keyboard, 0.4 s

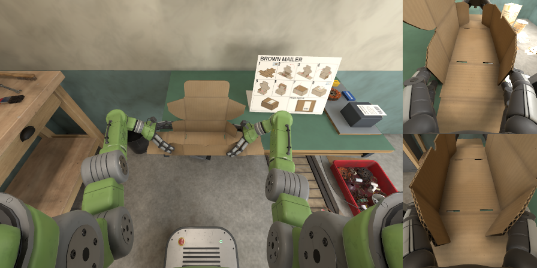R 135 676 444, -78 62 2, 2 -1 100, 126, tips 19 -84 141, 18 86 142, -18 72 145, -18 -76 144. L -147 667 459, 85 53 1, 1 -1 -100, 126, tips 18 75 146, 18 -74 146, -18 -74 147, -18 74 147. Base. Head 0 54. Camera 701, 0 81 58, 100 0 0

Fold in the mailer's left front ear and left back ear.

R> thumb 0 3 2 index 0 -2 1 L> s18 thumb 0 -1 1 index 0 0 1
